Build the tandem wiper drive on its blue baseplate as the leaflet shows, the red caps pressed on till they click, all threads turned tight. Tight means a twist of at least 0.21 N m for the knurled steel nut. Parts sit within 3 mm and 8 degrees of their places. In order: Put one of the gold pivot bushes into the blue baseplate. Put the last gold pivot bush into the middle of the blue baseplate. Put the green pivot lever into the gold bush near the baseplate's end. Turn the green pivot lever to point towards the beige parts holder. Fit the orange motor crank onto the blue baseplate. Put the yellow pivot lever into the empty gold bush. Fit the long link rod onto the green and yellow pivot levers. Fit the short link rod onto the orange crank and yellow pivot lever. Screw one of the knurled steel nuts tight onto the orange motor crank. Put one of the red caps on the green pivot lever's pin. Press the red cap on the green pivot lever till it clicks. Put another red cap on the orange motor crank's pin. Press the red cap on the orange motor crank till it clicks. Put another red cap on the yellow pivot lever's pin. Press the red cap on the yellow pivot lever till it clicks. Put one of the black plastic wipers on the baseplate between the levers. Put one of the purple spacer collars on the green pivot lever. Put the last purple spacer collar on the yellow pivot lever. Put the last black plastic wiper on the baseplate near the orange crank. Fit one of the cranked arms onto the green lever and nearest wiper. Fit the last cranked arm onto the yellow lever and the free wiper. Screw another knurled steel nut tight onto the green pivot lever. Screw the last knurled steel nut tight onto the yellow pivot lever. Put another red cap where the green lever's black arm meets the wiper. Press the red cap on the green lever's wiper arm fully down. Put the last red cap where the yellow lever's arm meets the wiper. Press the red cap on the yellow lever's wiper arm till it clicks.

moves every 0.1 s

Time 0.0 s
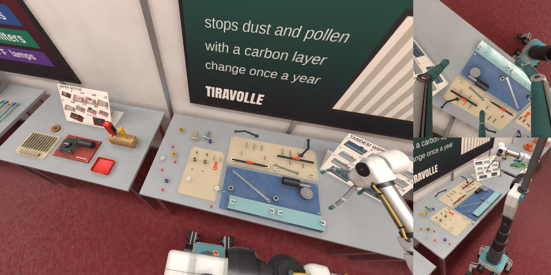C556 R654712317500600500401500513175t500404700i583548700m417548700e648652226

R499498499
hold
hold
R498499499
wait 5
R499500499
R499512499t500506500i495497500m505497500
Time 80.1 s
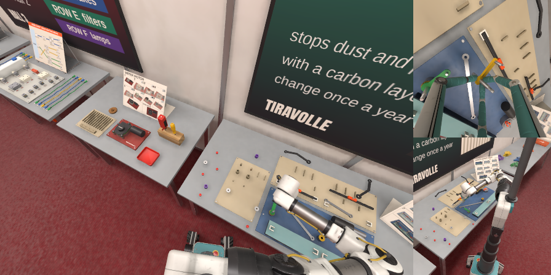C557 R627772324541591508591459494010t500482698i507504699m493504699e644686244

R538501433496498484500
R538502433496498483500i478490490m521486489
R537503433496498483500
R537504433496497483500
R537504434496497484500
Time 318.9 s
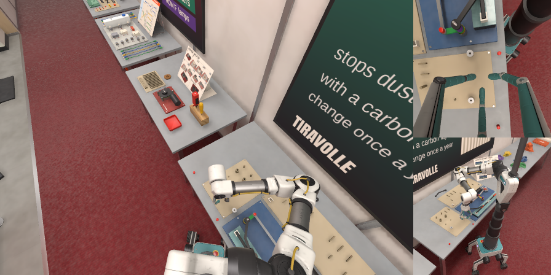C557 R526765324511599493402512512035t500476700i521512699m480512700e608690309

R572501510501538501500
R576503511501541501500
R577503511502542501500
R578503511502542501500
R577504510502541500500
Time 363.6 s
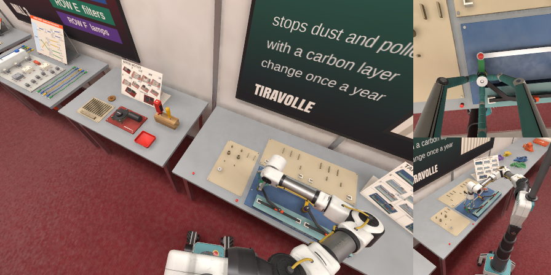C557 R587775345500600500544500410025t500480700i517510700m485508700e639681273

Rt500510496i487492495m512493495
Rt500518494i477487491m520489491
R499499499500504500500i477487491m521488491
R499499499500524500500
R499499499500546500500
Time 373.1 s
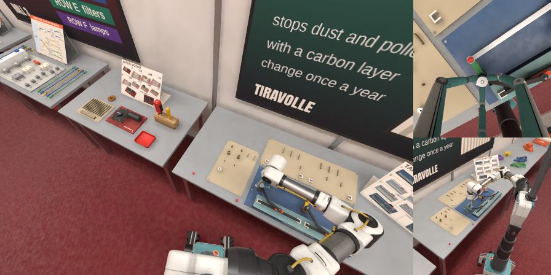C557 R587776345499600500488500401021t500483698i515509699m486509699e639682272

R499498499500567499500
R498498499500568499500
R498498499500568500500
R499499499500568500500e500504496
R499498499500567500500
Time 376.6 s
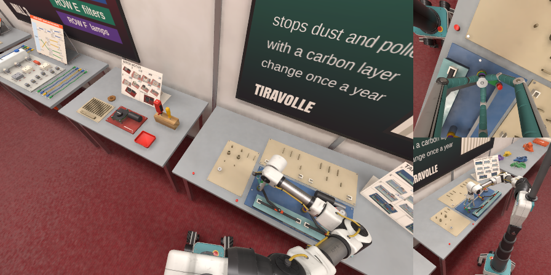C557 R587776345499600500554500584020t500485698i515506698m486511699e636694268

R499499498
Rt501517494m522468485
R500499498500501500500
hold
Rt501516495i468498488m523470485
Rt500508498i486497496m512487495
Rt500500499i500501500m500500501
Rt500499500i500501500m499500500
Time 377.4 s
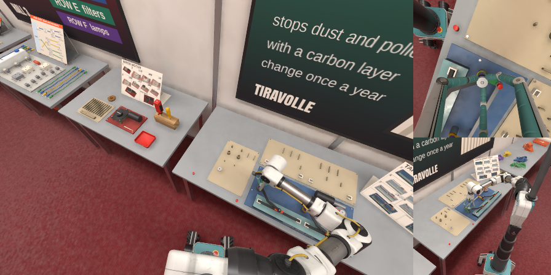C557 R587776345500600500555500584022t500484698i516505699m487513699e636695268

Rt500499500i500502500m497500500
Rt500498500i500502499
Rt500497500i501503500m497501500
Rt500494501i503505500m495501500
Ri504506501
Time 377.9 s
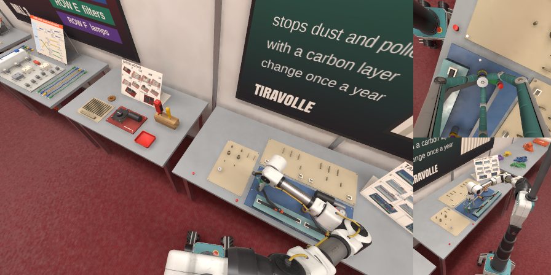C557 R587776345500600500556500583030t500480698i519509699m482514700e636695268

Rt500496501i503504501m496499500
hold
Rt500498500
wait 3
R495486501
R489475504
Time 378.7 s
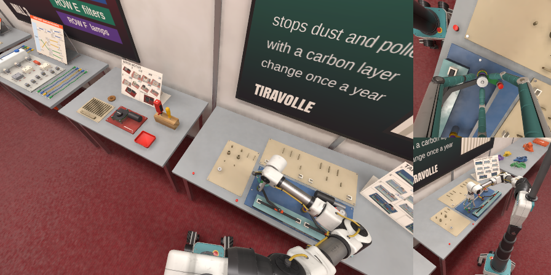C557 R587776345500600500556500583038t500475699i522513700m478513700e636694268

R472475514500496500500
R454485524500492500500
R439497533500488500500
R432505538500488499500
R429511538500488499500
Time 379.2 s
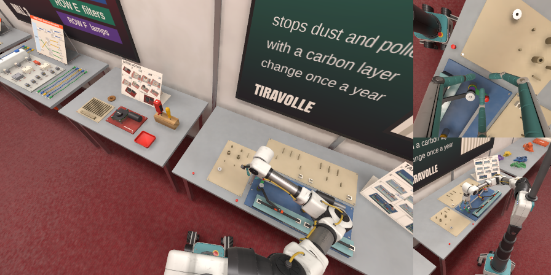C557 R569770355500600500546501589038t500475699i522513700m478513700e625700283

R428515538500488500500
R430518537501488500500
R431521537501488500500
R434522535501488500500e443508538
R439522532501489500500e445505534
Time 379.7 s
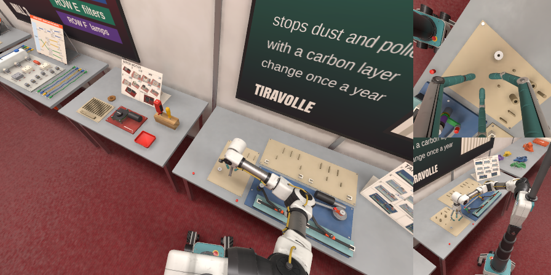C557 R540779371500600499530501595038t500475699i522513700m478513700e601707303

R451518526502491500500e456502525
R464513518502494500500
R480506509
R491502504
hold
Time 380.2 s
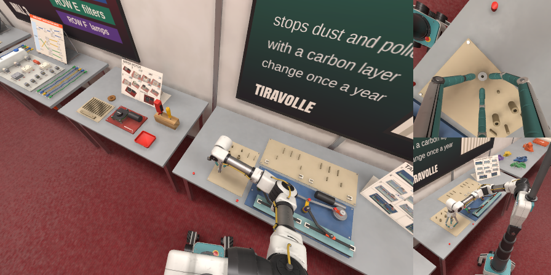C557 R527784379500600500522500598038t500475699i522513700m478513700e588707310

hold
hold
R499499499500500500500
R499502498
R498508498
R497513498
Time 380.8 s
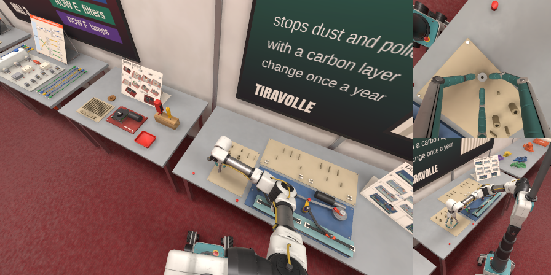C557 R526786379500600500522500598038t500475699i522513700m478513700e588708310

R497515498
R498515498
R498514498500499500500
R498510499
hold
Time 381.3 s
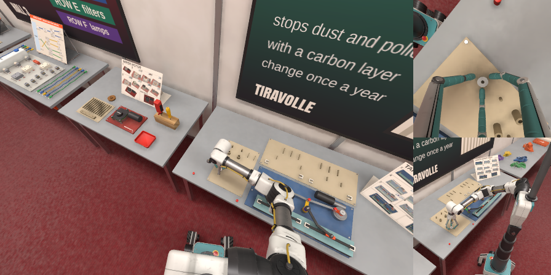C557 R526792378500600500521500598038t500475699i522513700m478513700e586710309

R499501500
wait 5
R500499499
hold
hold
hold
Rt500502501i498498500m503498500
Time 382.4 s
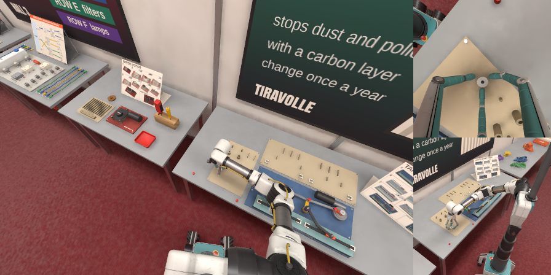C557 R526792379500600500521500598038t500475699i522513700m478513700e586710309

Rt500504501i496497500m505497500
Rt500504500i496497500
Rt500506500i496498500m505497500
Rt500506500i496498500m505497500
Rt500505500i496498500m505497500
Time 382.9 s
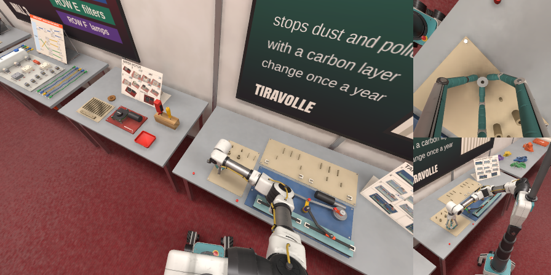C557 R526792378500600500521500598025t500482700i517510700m485509700e586710309

Rt500502499i498499499m502499499
Rt500506497i492496497m508495496
Rt500511496i486492495m514492494
Rt500513496i484491494m517491494
Rm516491494
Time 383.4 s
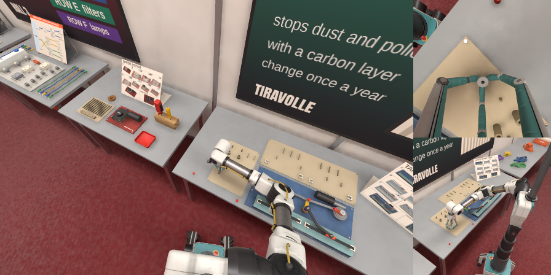C557 R526792378500600500521500598022t500484699i516509699m486508699e586710309

Ri484491494
hold
hold
R502488498500499500500
R507479495500496500500
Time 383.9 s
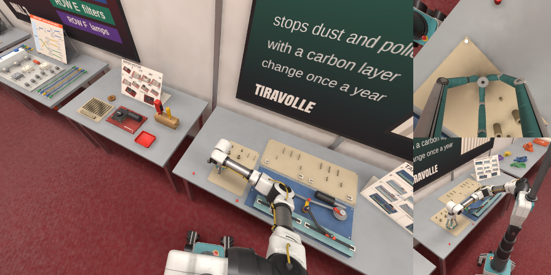C557 R527791378500600500520500598022t500484699i516510699m486508699e586710309

R520473489500486500500
R533475481500475500500
R547476473500465500500e556480481
R557477468500458500500e563475474
R562476465500455500500e565471469
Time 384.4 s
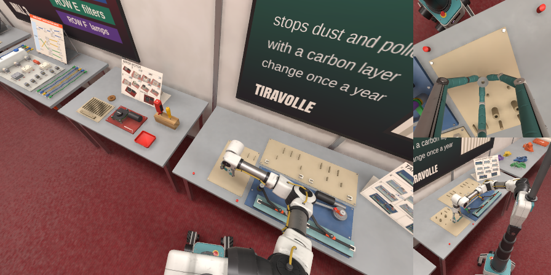C557 R544781369500600501478499597022t500484699i516510699m486508699e604704303

R563476464500453500500
R563477463500453500500
R564478464500452500500t500511497i484490494m517492494
R564480464499452500500
R564482464499452500500
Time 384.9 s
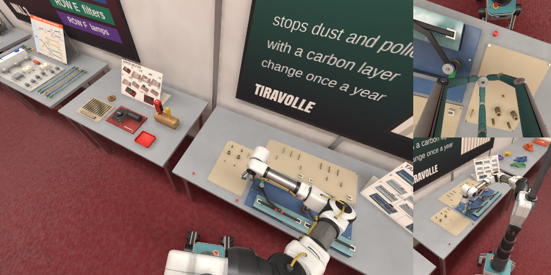C557 R570772355499600501421498561022t500484699i516509699m486509699e628691286

R565484463499452500500
R565486463500452500500
R566489463500451500500
R566491463500450500500
R566494464499450500500
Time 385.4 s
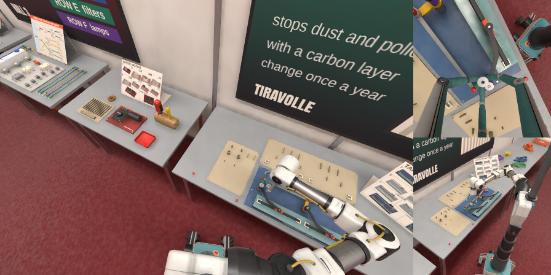C557 R598767340498600500400498494022t500484699i516509699m486509699e643678264

R566496463499450500500
R566498463499450500500
R566499463499450500500
R566500463499451500500
R563501465500452500500
